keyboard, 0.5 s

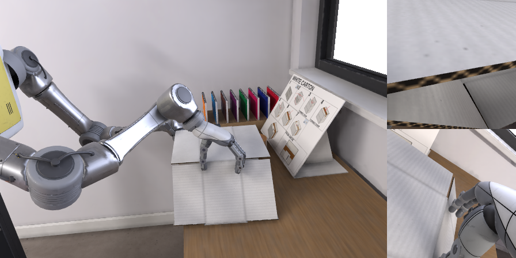R 43 422 729, 0 100 0, 99 0 -16, 80, tips 11 3 135, 25 100 136, 7 99 135, -12 99 131. L -42 560 913, -11 79 -60, -99 -9 7, 0, tips 27 -86 101, 33 -120 131, 5 -43 70, -11 -40 63. Base. Camera 1365, -3 38 92, 100 9 0

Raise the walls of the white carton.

R> d2 r18 s49 x1 thumb 0 0 -1 index 0 -1 -1 L> d1 r1 index -3 1 0
